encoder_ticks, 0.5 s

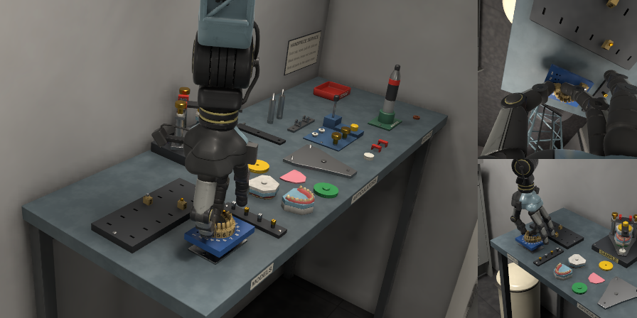R joints -61 78 -24 104 93 24 15, 485 349 62, 0 0 -100, 61 -79 0, 9, tips 0 -17 175, 30 94 176, 0 16 177, -30 95 176. Torso joints 860. Camera -159 841 589, 68 -57 -45, -60 -79 9
1350,2940,1773,3234,3105,2318,2218,9,0,-17,175,30,94,176,0,16,177,-30,95,176,860

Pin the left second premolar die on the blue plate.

1353,2946,1776,3228,3108,2316,2216,0,0,-6,171,30,94,177,0,-2,170,-30,95,175,860
